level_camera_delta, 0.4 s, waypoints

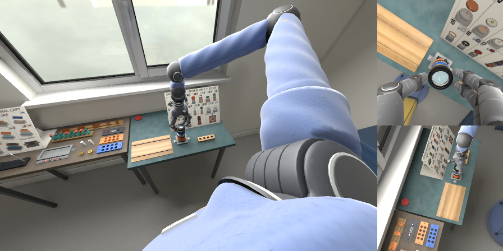R -53 601 568, 1 100 0, 73 0 69, 55, tips 0 -39 177, 15 38 178, -15 38 178. Head -35 46. Camera 757, 0 72 69, 100 0 0

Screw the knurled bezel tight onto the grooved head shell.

R501501501500488500481t500503500i500495500m500495500 E501500
